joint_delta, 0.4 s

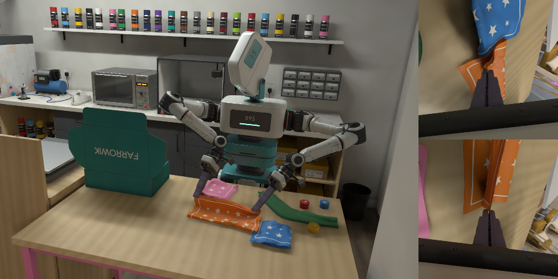R joints 112 25 -126 120 -124 76 24, 510 -155 54, 62 -21 -76, 76 -9 64, 2. L joints 99 51 -114 112 -111 30 148, 543 107 56, 49 -50 -71, 79 -9 61, 2. Torso joints 326. Base. Camera 1767 224 747, -92 -24 -32, -27 96 4

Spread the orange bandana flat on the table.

R534515543389644461322498 L539447529391733562336498 B500500500
